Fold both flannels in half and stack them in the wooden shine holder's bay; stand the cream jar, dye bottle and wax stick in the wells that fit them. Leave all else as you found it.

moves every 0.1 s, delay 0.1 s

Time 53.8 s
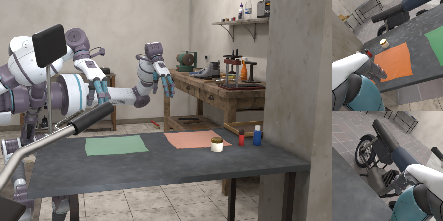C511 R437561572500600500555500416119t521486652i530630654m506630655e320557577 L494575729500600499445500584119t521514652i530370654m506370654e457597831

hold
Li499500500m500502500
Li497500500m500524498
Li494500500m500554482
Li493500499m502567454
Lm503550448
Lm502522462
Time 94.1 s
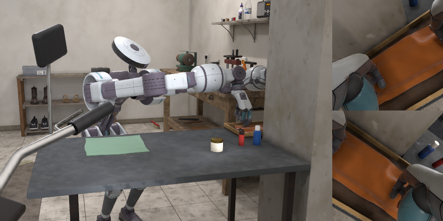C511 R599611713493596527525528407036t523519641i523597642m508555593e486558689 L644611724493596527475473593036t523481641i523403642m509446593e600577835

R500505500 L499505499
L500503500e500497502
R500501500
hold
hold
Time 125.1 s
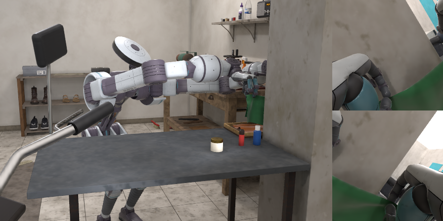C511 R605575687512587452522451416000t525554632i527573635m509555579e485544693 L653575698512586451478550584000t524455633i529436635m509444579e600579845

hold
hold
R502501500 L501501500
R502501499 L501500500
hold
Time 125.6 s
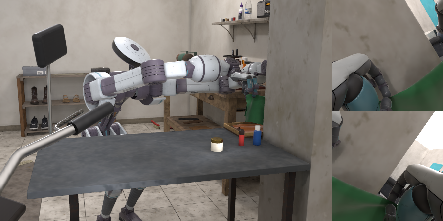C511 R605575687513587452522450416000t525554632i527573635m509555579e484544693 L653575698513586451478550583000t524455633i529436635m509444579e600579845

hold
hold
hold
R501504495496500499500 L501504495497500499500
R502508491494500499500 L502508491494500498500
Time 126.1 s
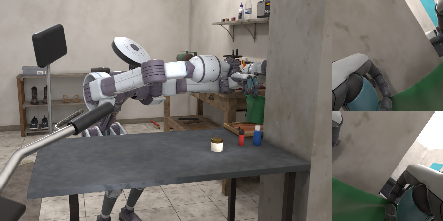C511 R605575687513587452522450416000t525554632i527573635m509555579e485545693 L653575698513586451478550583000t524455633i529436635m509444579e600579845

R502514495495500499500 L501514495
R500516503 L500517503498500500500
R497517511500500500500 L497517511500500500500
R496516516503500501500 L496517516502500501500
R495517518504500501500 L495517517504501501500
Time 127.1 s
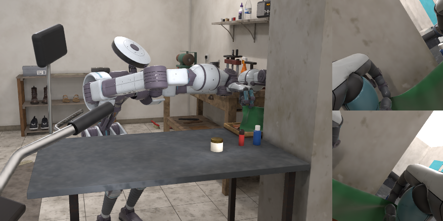C511 R603591696512588454522453415000t525554632i527573635m509555579e487552693 L650592707512588455478547585000t524455633i529436635m509444579e598585856

R495517518509500503500 L495516518508500503500
R495518517508500503500 L495517517509500503500
R496517516508500502500 L496518517509500502500
R496517515508500502500e502507500 L496517515508500502500
R496516514508500502500e502499502 L496516514508500502500
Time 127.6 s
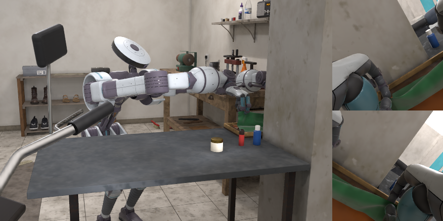C511 R600601706509594468524467409000t525554632i527573635m509555579e488557692 L648601717509594468476533591000t524455633i529436635m509444579e597584861

R497516514508500503500e502501502 L497516513508501503500
R497516513508500503500e502508500 L497516513508501503500
R497515512508500502500 L497515512508500502500
R498509508 L498509508
R499503503
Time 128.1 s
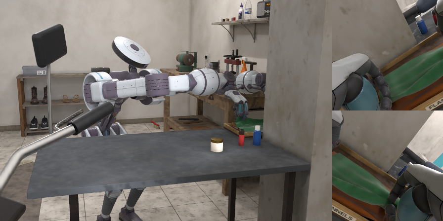C511 R598609714505598481525481405000t525554632i527573635m509555579e489560692 L646610725505598481475519595000t524455633i529436635m509444579e596583863

hold
R500500500501500500500
hold
hold
R499499499 L499500500
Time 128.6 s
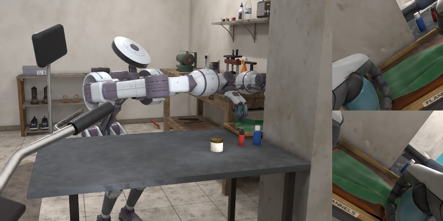C511 R598610715504598483525483405000t525554632i527573635m509555579e489561692 L645610726504598483475518595000t524455633i529436635m509444579e596583863

R498499499 L499499499
L499499499
hold
hold
hold
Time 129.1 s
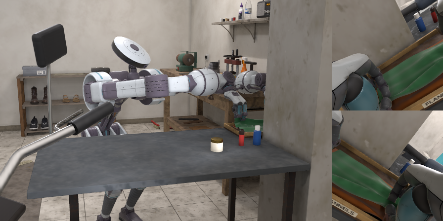C511 R597610715504598483525483405000t525554632i527573635m509555579e488561691 L645610725504598483475518595000t524455633i529436635m509444579e596583863

R500499501 L500499501i500507496
R500498501t500499499i500498499m500500503 Lt501497498i499501498m500501503
R500498502t499488501i499505500m500498508 L499498502t501505500i498490500m500500507
R499498502t500481503i499509501m500499509 L499498502t501511501i498482500m500501513
R499498502t500482503m500500508 L500498502t501513502i498482501
R500498501t500489501m500501507 L500498501t500508501i499489501
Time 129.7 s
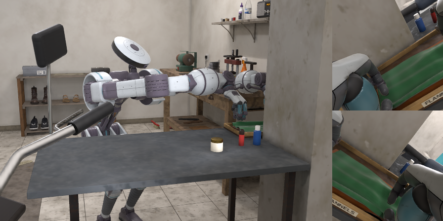C511 R597609715505598483525483405006t524540634i526579635m509554587e489561692 L645609726504598483475518595006t525461633i527424635m509445589e596583864

Rt500496499 Lt499503499
R500500500m500500503
hold
hold
R499494504501500501500e499487503 L499494504502500500500
R498488507503500501500e500478506 L498488508503500501500
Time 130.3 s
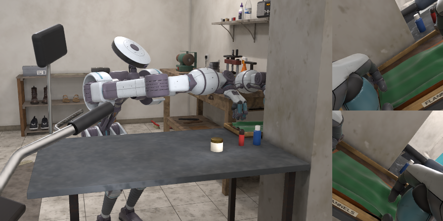C511 R597609716504598483525483405014t524534633i526582635m509554593e489560692 L645609726504598483475518595015t524466633i526417636m509445592e596583864

R497481509504500501500e499480505 L497481509504500501500
R497478509504500501500e498486503 L497478509505500501500
R499472505506500501500e496476505 L499472504506500501500e500495496
R500466501507500502500e494472506 L500466501507500502500e505486479
R500461499508500502500e495476505 L500462499508500502500e506481473
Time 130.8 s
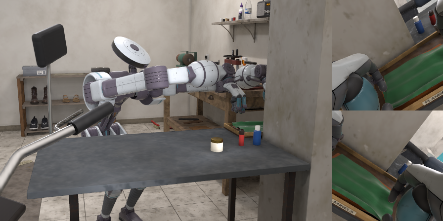C511 R596599720503599490525490404014t524534633i526582635m509554593e487550694 L644599731503599490475511596015t524466633i526417636m509445592e596580862

R500463499507500502500e495478505 L500463498508500502500e505481475
R500478499505500501500e497485504 L500477498
R501492500
L501501500501500500500
hold
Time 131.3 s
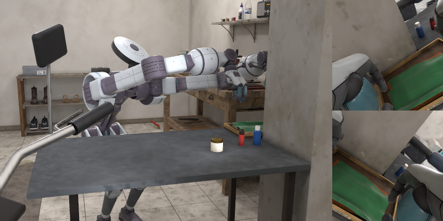C511 R596585720500600500525500403014t524534633i526582635m509554593e485540696 L643585730500600499475501597015t524466633i526417636m509445592e598573853

hold
L500499500
Lt501503505i499495506m499500505
R500500500 Lt501516516i499481517m498497525
Lt502533520i501464518m497472551
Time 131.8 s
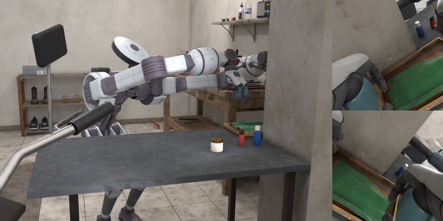C511 R596585720500600500525500403014t524534633i526582635m509554593e485540696 L643585731500600500475500597016t524467634i526416637m509446593e598573853

Lt500540514i503465511m498434554
Lt499529505i504475502m499437536
Lt497515499i504489499m500457511
Lt497507498i502495499m500479500
Lm500488500
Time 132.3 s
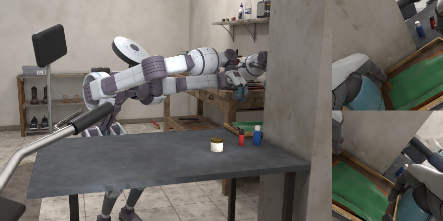C511 R596585720500600500525500403014t524534633i526582635m509554593e485540696 L643585731500600500475500597113t524510653i529372654m506381655e598573853

Lm500493500
R498500499t500499500i500501500 L498500499t499499500i500502501m500503500
R482498489500499500500t500496500i499505500 L484499490t500495502i500505501m500508500
R463495478t500492502i499508500 L467499479t500492502i500508501m500511500
R451492470500498500500t499490502i498510502 L456497472t500490501i500509500m500511500
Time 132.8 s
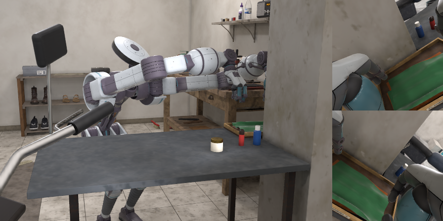C511 R592585717500600500526500404018t524531633i525585636m509554593e479539689 L640585728500600500474500597115t522511653i529375655m506376655e599573851

R449492470t498490507i498510507 L454496471t500488500i500510500m500511500
R451493472500498501500t498494505 L457497473i500510500m500510500e502496484
R452494472500498501500 L458499474i500509500m500505500e501493485
R451494471501498501500t499498502 L458498473t500498499i500503500m500504500
R450492471501498501500 L456498473t500498500i500503500
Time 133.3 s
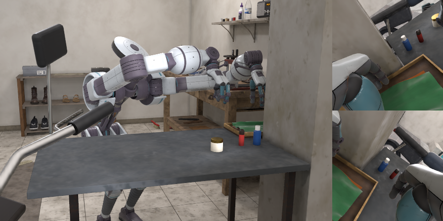C511 R568581703501600499530499404035t522520640i523597642m509554593e459537674 L619584715500600500474500597087t522497654i529389655m506390655e599572845

R451494471501498501500t500499501 L456499473t500496500
R452493471500498501500t501500500 L458498473e501494476
R451494471500498501500 L459498472t500497500e500491473
R451493472500498501500 L458498471i500501500m500501500e499492469
R451492472501498501500 L460497468t499500500i501499500m499500500e498492466
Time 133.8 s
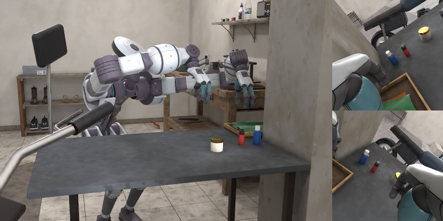C511 R542578688501600499533499406036t523519641i523597642m509554593e432538660 L596583700500600500474500597081t522493654i529392655m506392655e600569832

R451494472501498501500 L463499466t500499500i501500500e497493463
R452495471500498501500 L467500462t500495500i500503500m500502500e495493459
R452493471500498501500 L471499458t500490500i500506500m500503500
R451492472500498501500 L474499457t500501500i500499500m500499500
R451494472500498500500 L477500455
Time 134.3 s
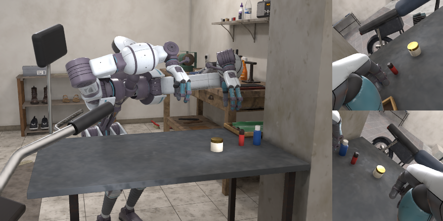C511 R516574673500600499537499407036t523519641i523597642m509554593e402542653 L577582681500600500475500597074t522489654i530395655m506394655e598565812

R452494471501498500500 L480499453e487494454
R452494471501498501500e444511504 L483500452e485492456
R452493472500498501500e445511507 L484500452e483494458
R452492473500498500500e447513509 L484500453e481495457
R452494472500498500500e448515511 L483501453e479496458
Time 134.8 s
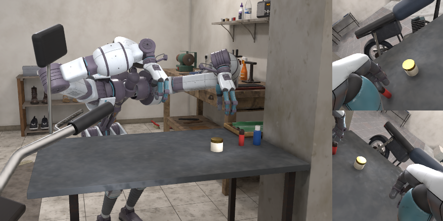C511 R490571658500600499541500409036t523519641i523597642m509554593e372548654 L566582656499600501475499597080t521492654i530392655m505392655e590562787

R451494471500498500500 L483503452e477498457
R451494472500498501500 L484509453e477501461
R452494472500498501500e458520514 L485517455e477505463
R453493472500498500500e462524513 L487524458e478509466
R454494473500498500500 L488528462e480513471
